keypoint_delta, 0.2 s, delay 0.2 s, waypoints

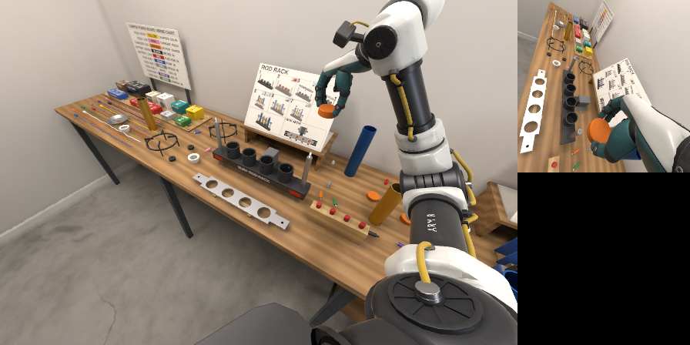R 184 225 486, 0 100 0, -36 0 93, 43, tips 15 17 124, 24 74 125, 6 75 125, -10 43 56, -22 42 51. Base. Head -28 42. Camera 658, 1 69 72, 100 -1 0

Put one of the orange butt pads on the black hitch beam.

R501500499494500514504500487t501511498i499496499m500494499r500500500l500500500 B547523490
